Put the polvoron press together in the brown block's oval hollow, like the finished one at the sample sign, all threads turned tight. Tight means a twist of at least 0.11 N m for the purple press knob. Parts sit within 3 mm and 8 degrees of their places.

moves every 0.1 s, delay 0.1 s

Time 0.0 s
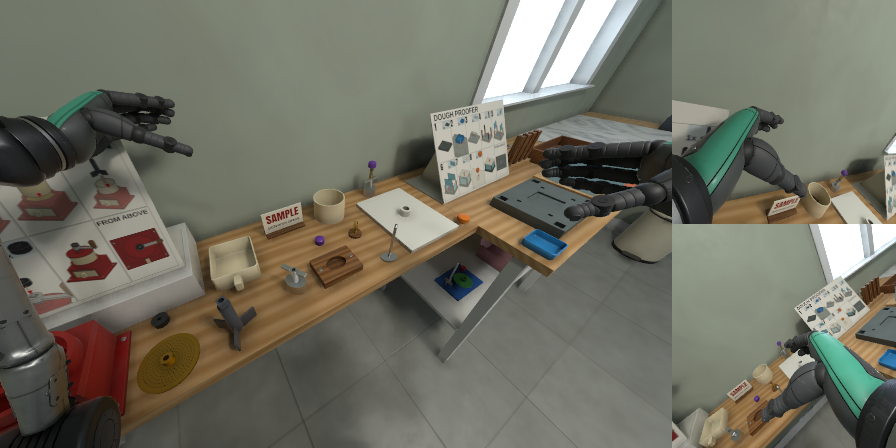C540 R573538315416537538536486592096t515488623i521606624m504606625r487607622l472604602e593604243 L437534347568539562552534422096t515512623i521394624m504394625r487393622l472396602e421600259

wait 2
Li501500500r500511501l500502501
Li502500500m501500500r500542494l502524507
Lm502500500r502564467l506554496
Lr503552448l507562468
Li501500500r502525456l504539454
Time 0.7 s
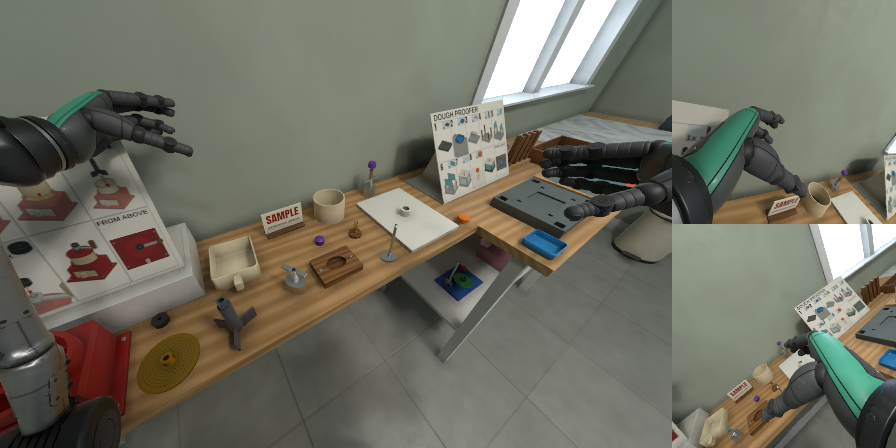C540 R573538315416537538536486592096t515488623i521606624m504606625r487607622l472604602e593604243 L437534347568539562552534422096t515512623i523395624m505394625r488436614l474422609e421600259

Ll502512462
Lr500500495l500500484
Lr500499495l501499494
hold
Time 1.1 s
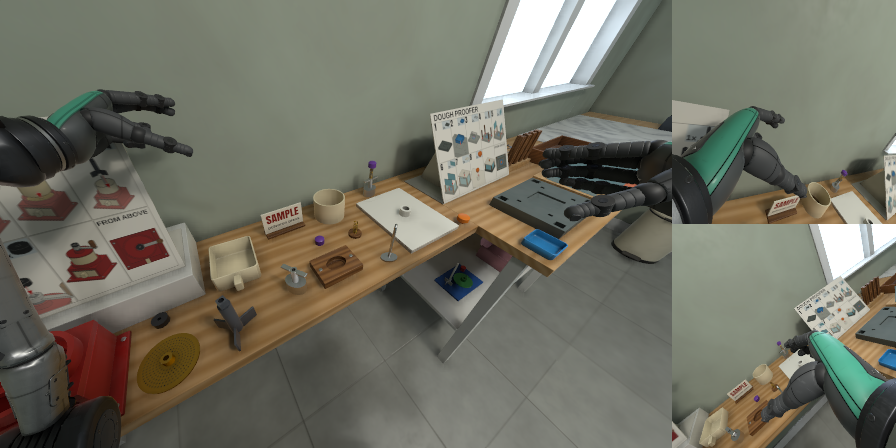C540 R573538315416537538536486592096t515488623i521606624m504606625r487607622l472604602e593604243 L437534347568539562552534422096t515512623i524395624m506394625r490461571l479461562e421600259

Ri501500500r500489501l500498501
Ri502500500m501500500r500458494l502476507
Rm502500500r502436467l506446496
Rm502500500r503448447l507438468
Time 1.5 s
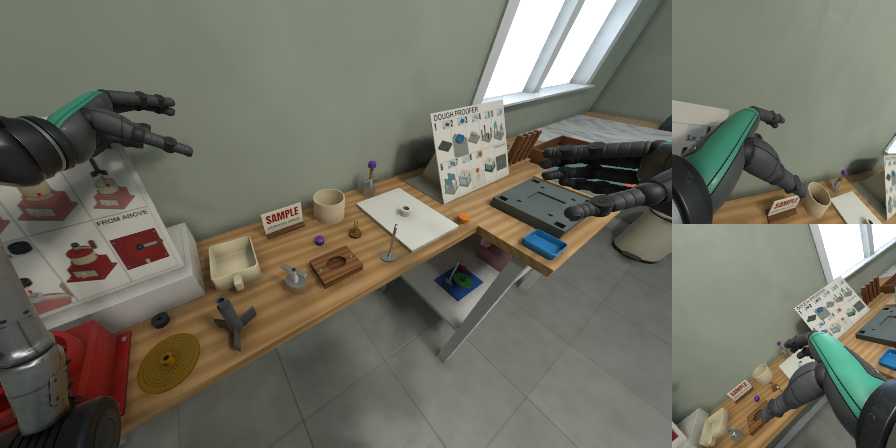C540 R573538315416537538536486592096t515488623i522605624m504606625r487591622l472598605e593604243 L437534347568539562552534422096t515512623i524395624m506394625r490460567l479461559e421600259

Ri501500500r502475456l504461454
Rl502488462
Rl500500484
Ri500498501r500501495l501501494 Li500502501
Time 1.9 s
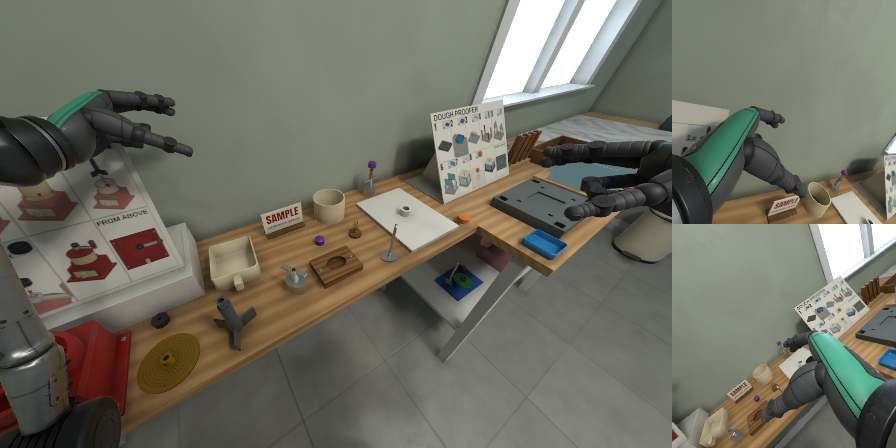C540 R573538315416537538536486592096t515488623i524605624m506606625r490539571l478538565e593604243 L437534347568539562552534422096t515512623i524395624m506394625r490460567l479461559e421600259

R500499500t500506501i500491501m500494500 L500499500t500494501i500509501m500506500
Rt500511501i500486501m500488500 Lt500489501i500514501m500512500
R500499500t500511501i500488500m500488500 L500499500t500489501i500512500m500512500
Rt500513500i500490499m500488500 Lt500487500i500510499m500512500
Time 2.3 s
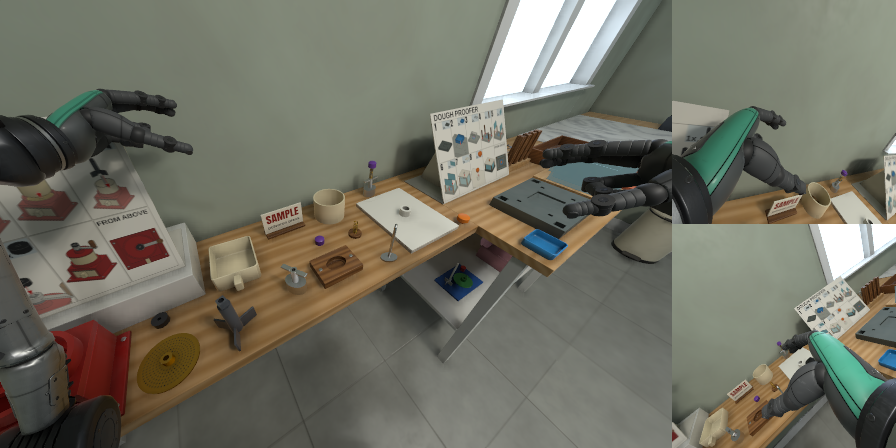C540 R573538315416537538536486592090t515493624i524596626m506601625r490540567l479539559e593603243 L437534347568539562552534422090t515507624i524404626m506400625r490460567l479461559e421600259

Rt500513500i500489500m500488500 Lt500487500i500511500m500512500
Rt500513500i500488500m500488500 Lt500487500i500512500m500512500
Rt500513500i500487500m500488500 Lt500487500i500513500m500512500
Rt500511500i500494500m500488500 Lt500489500i500506500m500512500
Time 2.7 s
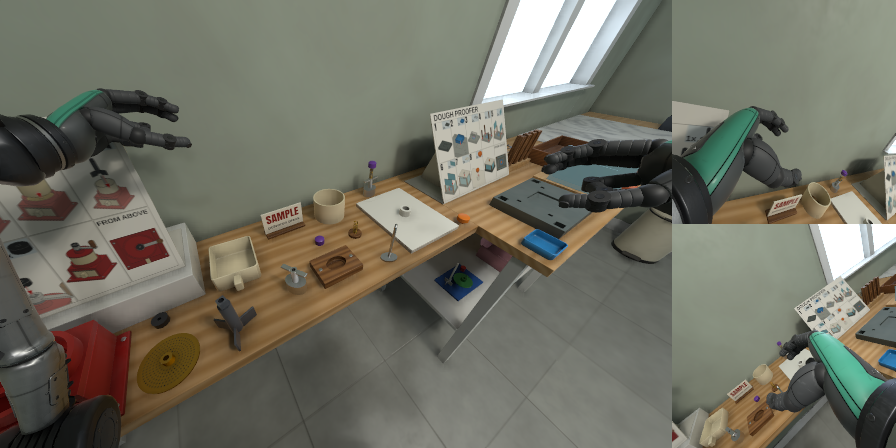C540 R573538315416537538536486592060t515509624i524582625m506585625r490540567l479539559e593603243 L437534347568539562552534422059t515491624i524418625m506415625r490460567l479461559e421600259

R500498499t500509500i500495500m500495500 L500498499t500491500i500505500m501505500
R500493499t500502500i500497500m500495500e509491489 L500492499t500498500i500503500m501505500e498493498
R500485498501500500500t500502500e516481478 L500484498501500500500t500498500e497485496
R500478497t500505499i500497499m500495499r500500499e517472475 L500477497t500496499i500503499m500504499r500500499e497477494
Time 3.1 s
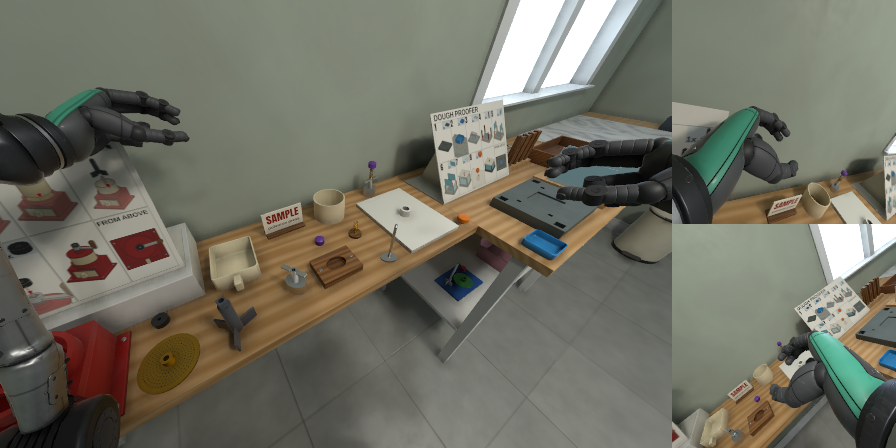C540 R573538315416537538536487592040t515520624i523574625m506575625r490540567l479539559e595603242 L437533347568539562552534422039t515480624i524426625m507425625r490460567l479461559e420599259

R500474497t500499500i500499500m500499500e516468479 L500474497t500501500i500501500m500501500e497474495
R500473499t500504500i500498500m500498500e514467484 L500473499t500496500i500502500m500503500e497472496
R500476501t500499500i500501500m500501500e511470486 L500476501t500501500i500499500m500499500e498473496
R500479501i500501500e507473487 L500480501i500499500e499476495
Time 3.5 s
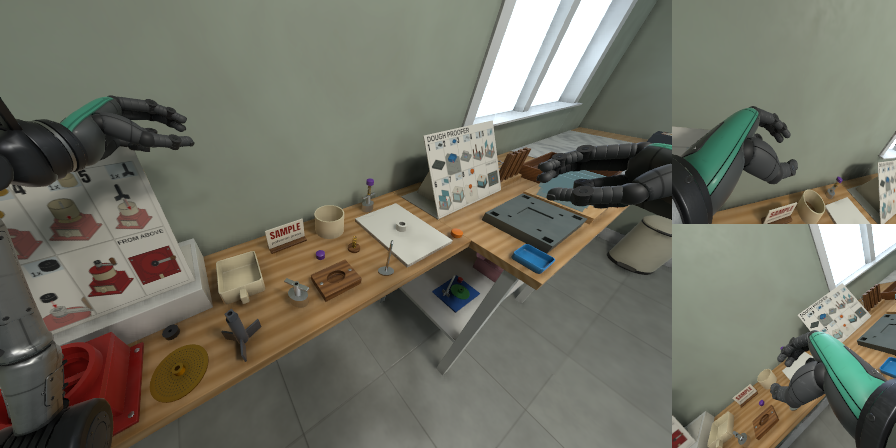C538 R573537319415537539536485592036t515521624i523571625m506572625r490540566l479539559e602600238 L437532351568538563552535422036t515479624i524429625m507428625r490460566l479461559e419599263

R500481500e505474488 L500481500t500501500m500499500e500477494
R500480500e506474489 L500479500e500477495
R500480500e505474490 L500480500e500477495
R500480501e506474490 L499481501e500477495
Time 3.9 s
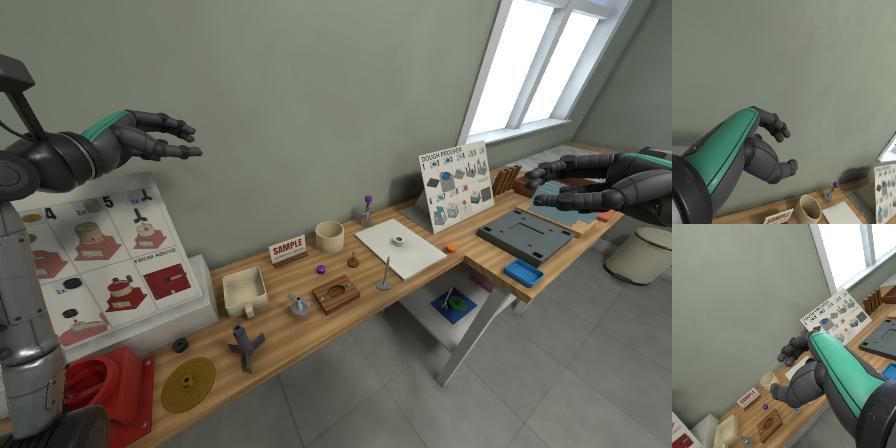C535 R573539323415537538536486592036t515521624i523572625m506572625r490540566l479539559e605599238 L437534356568538563552535422036t515479624i524428625m507428625r490460566l479461559e418599265

R500481501e506473489 L500482501e500478495
R500483501e506473488 L500483501e500478494
R500488501e503477486 L500488501499500500500e500481491
R500495500499500500500e503485489 L500496501e500489493
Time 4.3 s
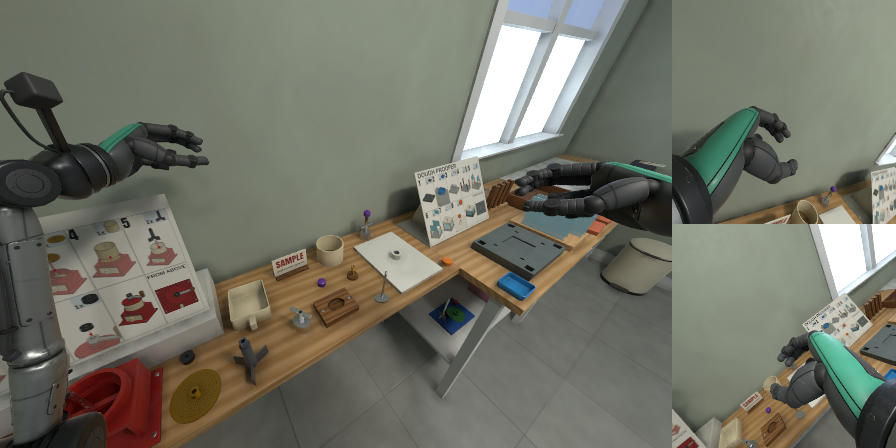C534 R573541328415537539536486592036t515521624i523572625m506572625r490540566l479539559e608597237 L437536360568538563552535422036t515479624i524428625m507428625r490460566l479461559e418600266

R500500500e503494495
hold
hold
hold
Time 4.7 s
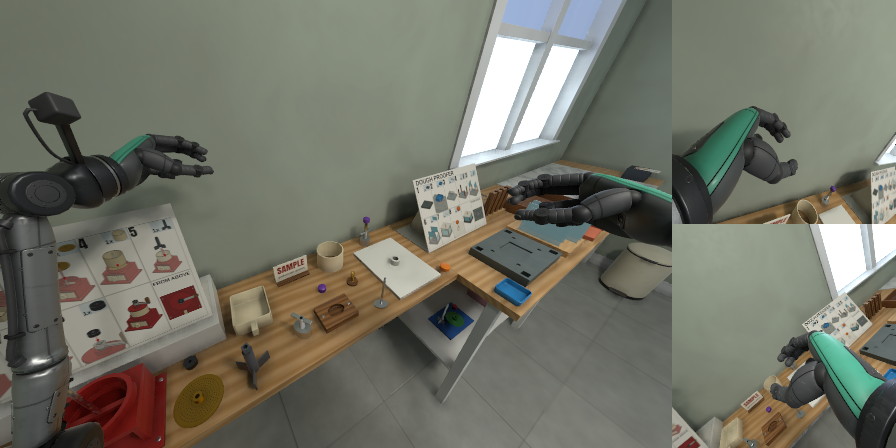C533 R573543329415537538536487592036t515521624i523572625m506572625r490540566l479539559e608597235 L437539361568539562552534422036t515479624i524428625m507428625r490460566l479461559e418601266

R500498499
B501495505
B502486515
B504475527
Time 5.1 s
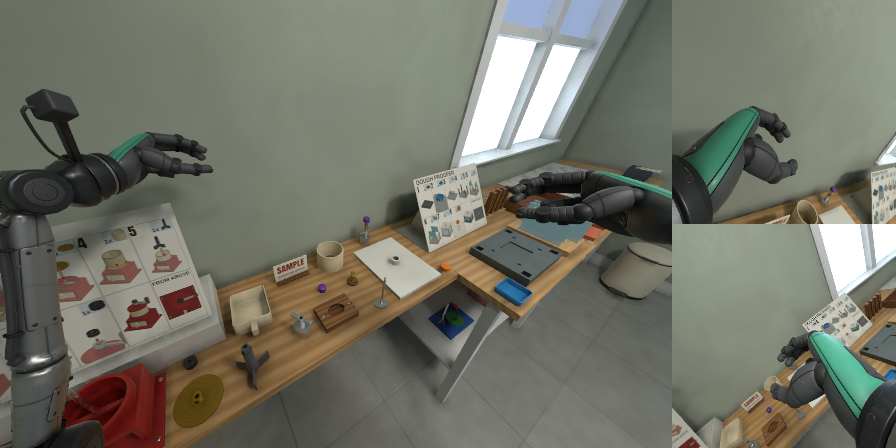C533 R573543329416538538536486592036t515521624i523572625m506572625r490540566l479539559e609597235 L437539361568538562552534422036t515479624i524428625m507428625r490460566l479461559e419600266

B507466537
B510457547
B511450555
B512444562
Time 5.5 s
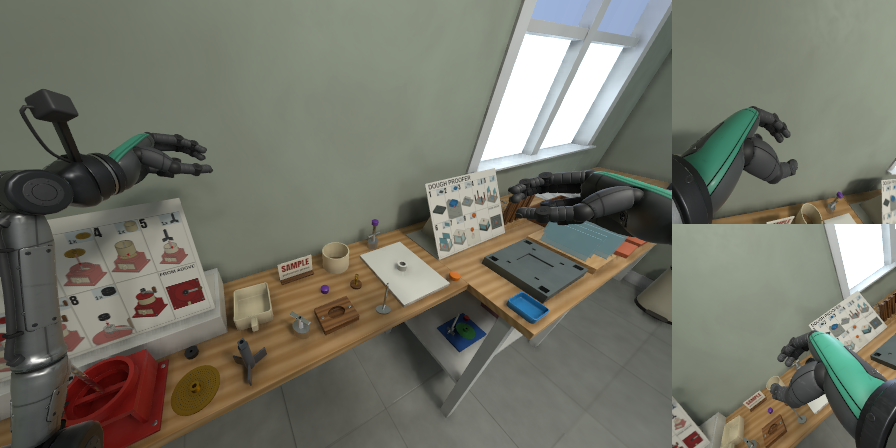C533 R573543329416537538536486592036t515521624i523572625m506572625r490540566l479539559e609597236 L437538361568538562552534422036t515479624i524428625m507428625r490460566l479461559e418600266

B513441566
B514439567
B514440566
B513442563
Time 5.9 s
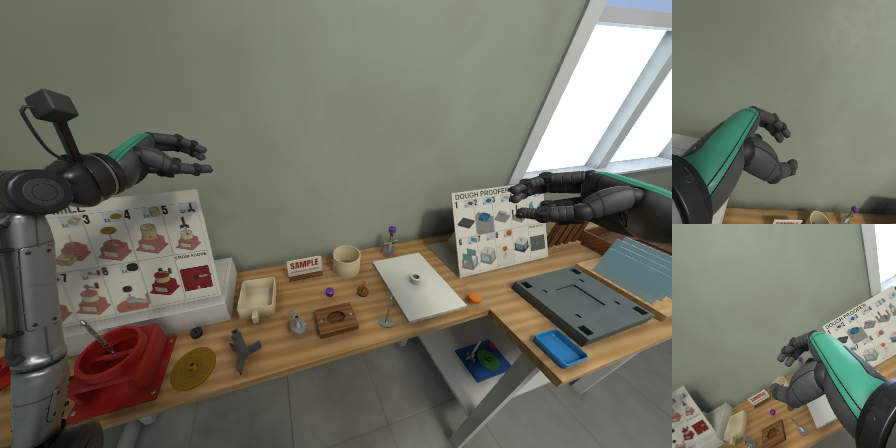C533 R573543329415537538536486592036t515521624i523572625m506572625r490540566l479539559e609597236 L437538361568539562552534422036t515479624i524428625m507428625r490460566l479461559e418600266

B512447558
B510454551
B508462543
L496500500 B506471532
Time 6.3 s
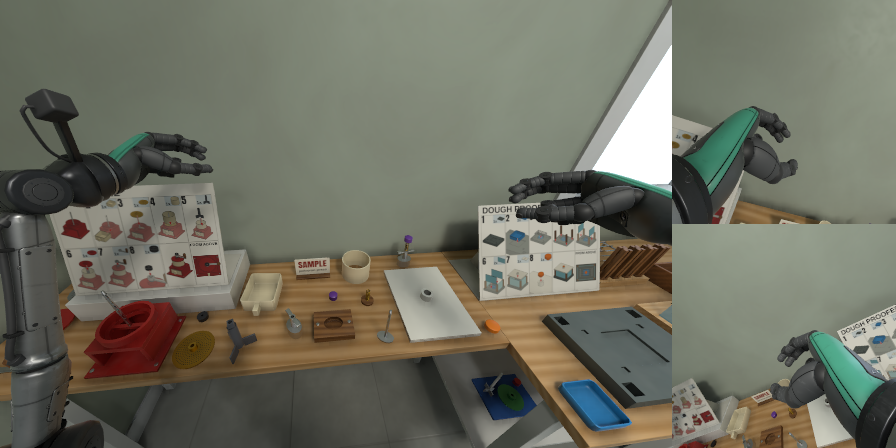C533 R573543329415537538536487592036t515521624i523572625m506572625r490540566l479539559e608597235 L437538361568539562552534422036t515479624i524428625m507428625r490460566l479461559e417600266

B504481521
hold
hold
hold
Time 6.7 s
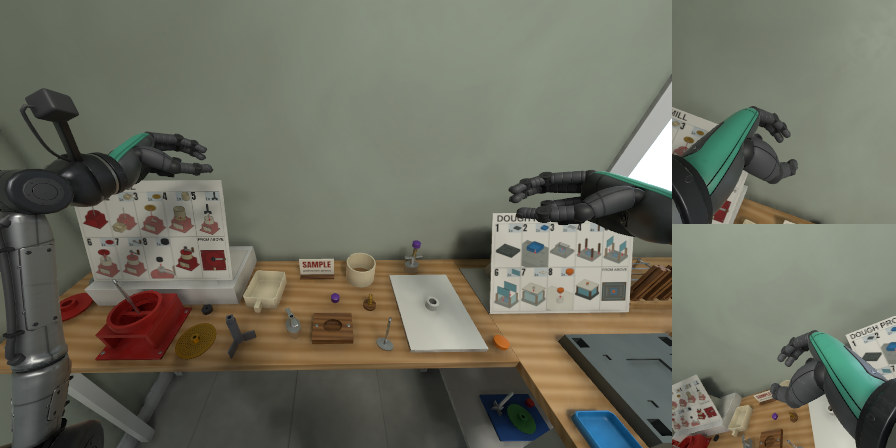C533 R573543329415537538536487592036t515521624i523572625m506572625r490540566l479539559e607597235 L437538361568539562552534422036t515479624i524428625m507428625r490460566l479461559e417600266

hold
hold
hold
R500500500
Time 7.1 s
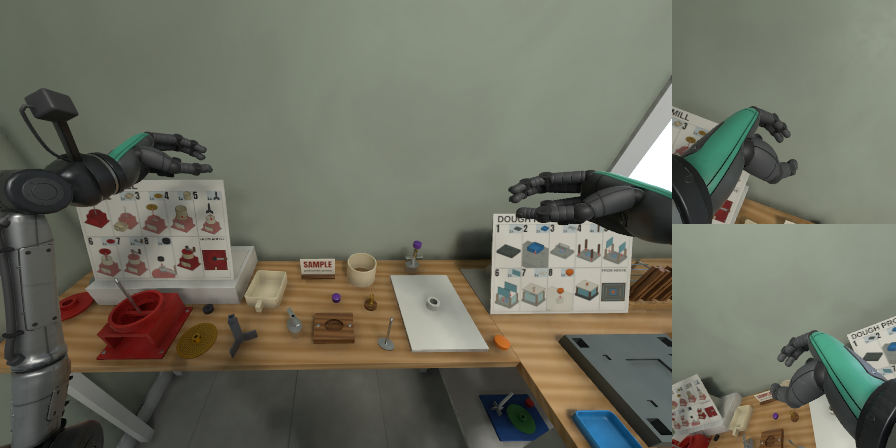C533 R573543329416537538536486592036t515521624i523572625m506572625r490540566l479539559e609597235 L437538361568539562552534422036t515479624i524428625m507428625r490460566l479461559e418600266

R494498500500498503500
R487495500499496507500e500500502
R481492500498493512500e501498503
R475489500497490518500e502498503
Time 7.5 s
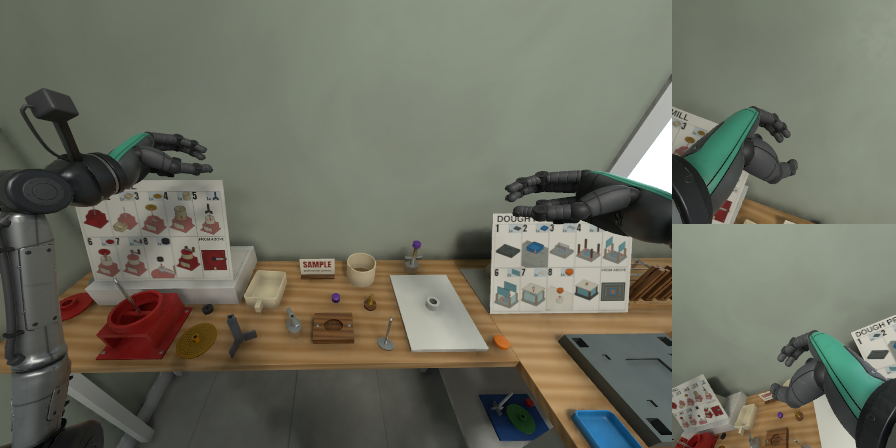C533 R571542329413533536534489593036t515521624i523572625m506572625r490540566l479539559e609597236 L437538361568539562552534422036t515479624i524428625m507428625r490460566l479461559e418600266

R470486499495488524500e501499505
R466483498491486529500e501499506
R465479497488483534500e500499507
R466477497484481539500e500499508
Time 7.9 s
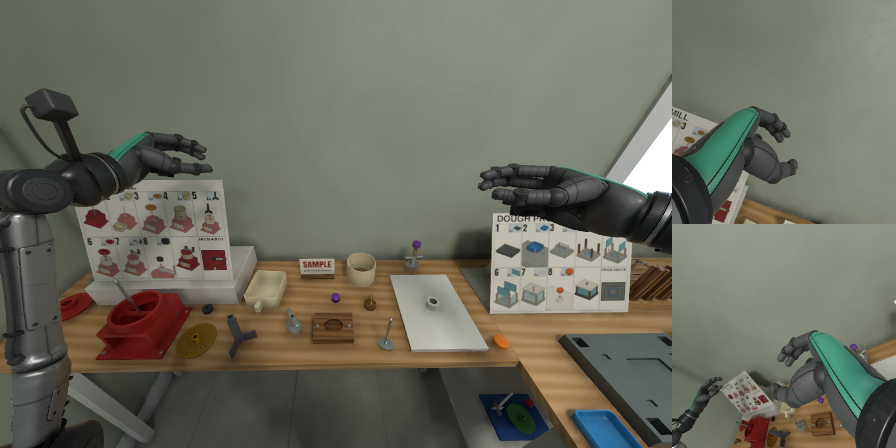C533 R557535328402505518518505598036t515521624i523572625m506572625r490540566l479539559e609596238 L437538361568539562552534422036t515479624i524428625m507428625r490460566l479461559e418600266

R470477498478479543500e501499508
R476478503471478546500e501498509
R482482510465477548500e501497509
R487490518459477550500e500497509
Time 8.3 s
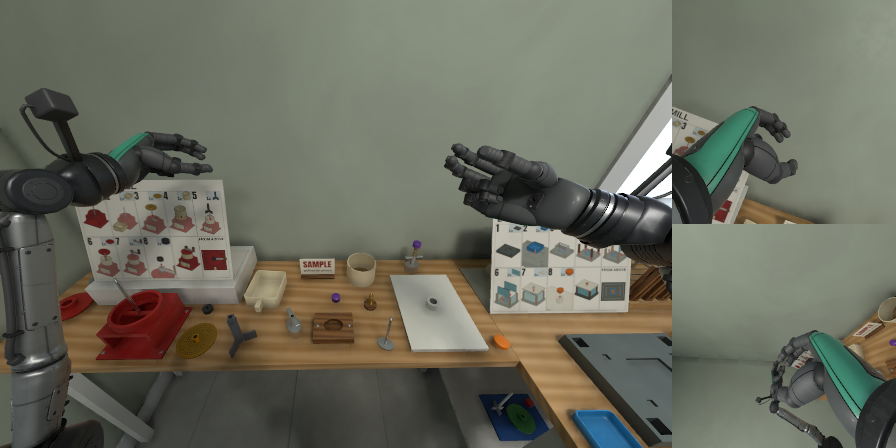C533 R545523326414449497476535591036t515521624i523572625m506572625r490540566l479539559e610595241 L437538361568539562552534422036t515479624i524428625m507428625r490460566l479461559e418600266

R490502528452477551500e501498509
R492517537446477550500e501497509
R491536544442479549500e502496509
R488553546438481547500
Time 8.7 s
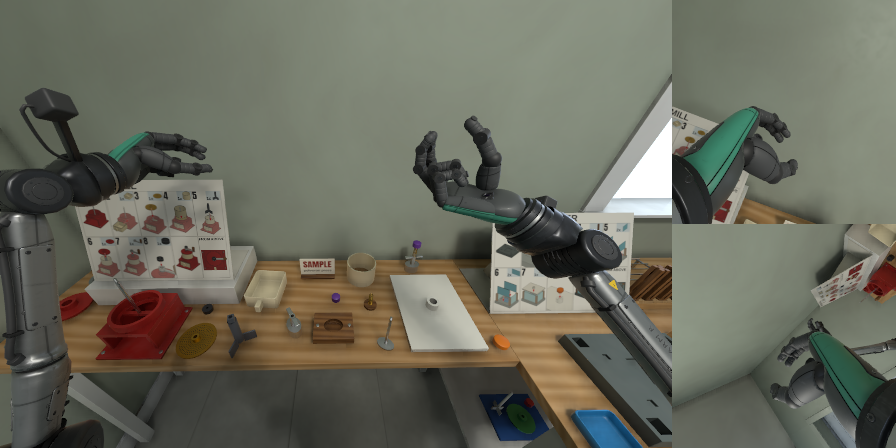C533 R542522339466410529421543543036t515521624i523572625m506572625r490540566l479539559e610594246 L437538361568539562552534422036t515479624i524428625m507428625r490460566l479461559e418600266

R485570544435484546500
R484579536433489544500
R483583526433494540500
R485580514435498536500
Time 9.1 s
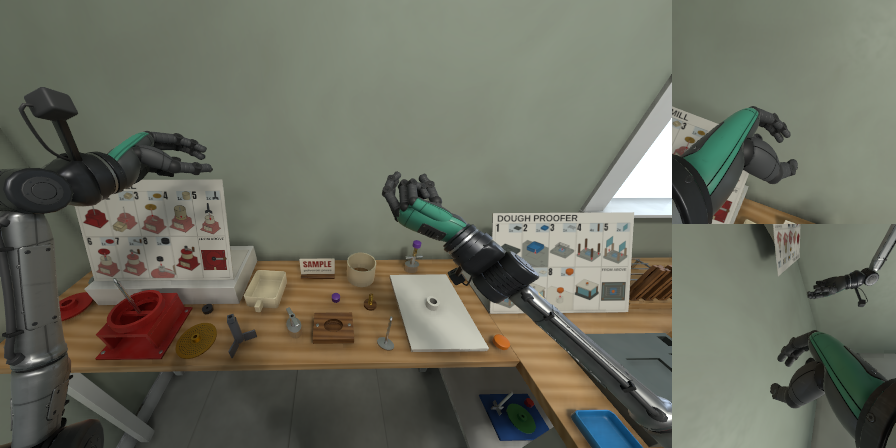C533 R538550359501461592400496499036t515521624i523572625m506572625r490540566l479539559e610592250 L437538361568539562552534422036t515479624i524428625m507428625r490460566l479461559e418600266

R489572503439503532500
R492560493444508527500e503487515
R494547486449510522500e504486516
R497536480455512517500e504484516
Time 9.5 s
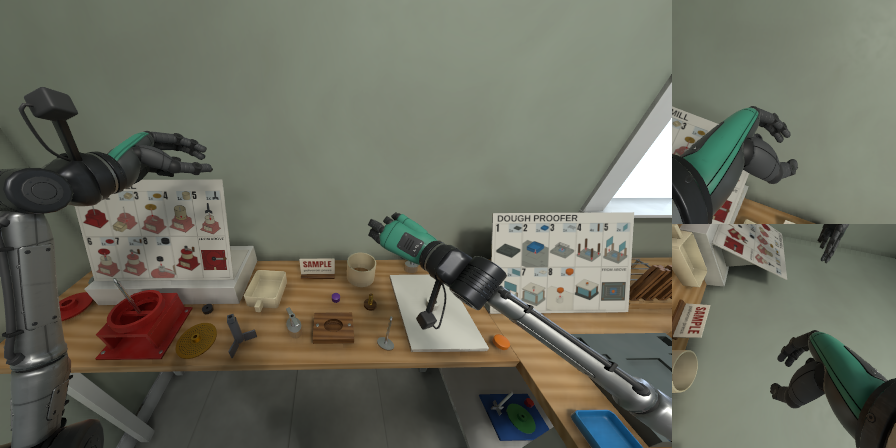C533 R533585362503548588413458526036t515521624i523572625m506572625r490540566l479539559e612587256 L437538361568539562552534422036t515479624i524428625m507428625r490460566l479461559e418600266

R500529477459513513500e504485515
R501521475464512510500e504486513
R503516474468512507500e503487512
R503511474472511504500e502488510
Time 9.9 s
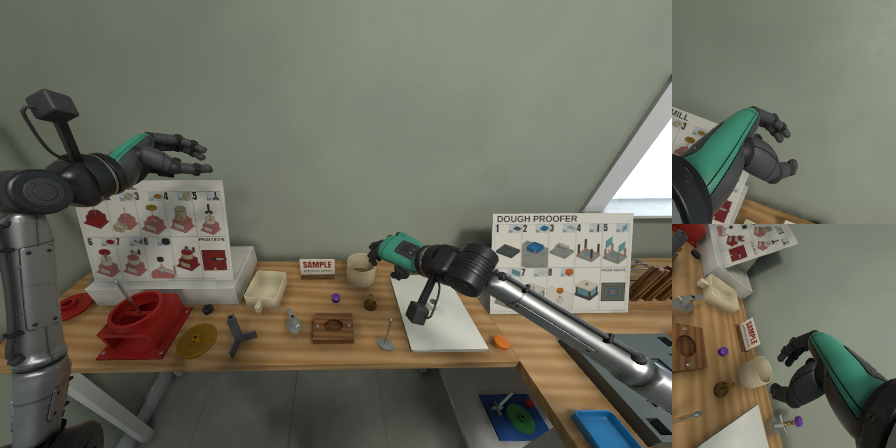C533 R532600351500590544430468564036t515521624i523572625m506573625r490540566l479539559e614581262 L437538361568539562552534422036t515479624i524428625m507428625r490460566l479461559e418600266

R503507477476510502500e501490509
R504505480481508501500e501492507
R504504484485506500500e501494505
R503502488490504500500e501495503
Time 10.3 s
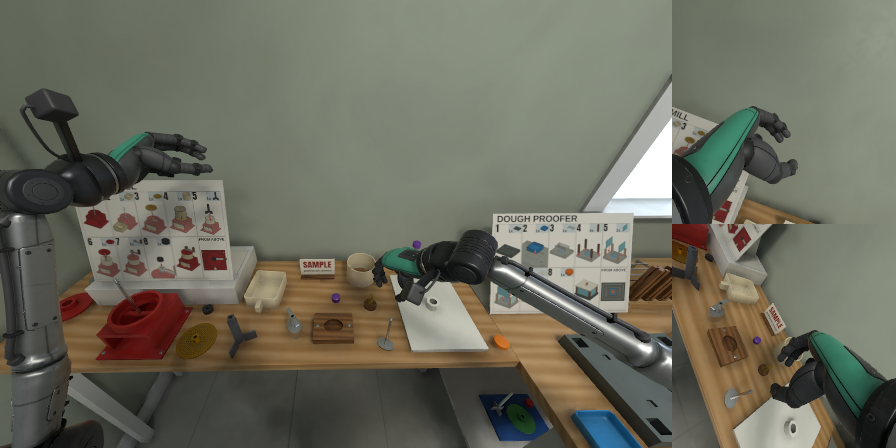C533 R534604340500599510442491581036t515521624i523572625m506573625r490540566l479539559e614577265 L437538361568539562552534422036t515479624i524428625m507428625r490460566l479461559e418600266

R502500494494503500500
R501501497
hold
hold
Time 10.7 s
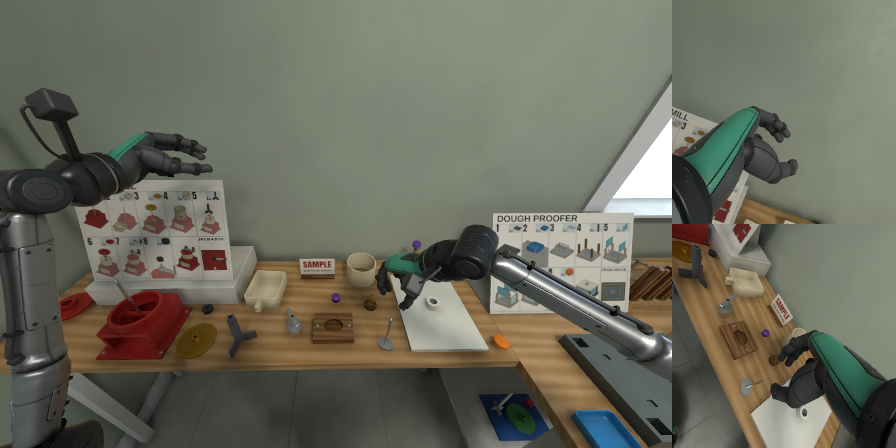C533 R535605336500600500446500584036t515521624i523572625m506573625r490540566l479539559e615576266 L437538361568539562552534422036t515479624i524428625m507428625r490460566l479461559e418600266

hold
R500510500
R501521500t501509499i500496500m500496499r500501499l500500499
R502531499t500501500i500499500m500499500r500501500l500500501
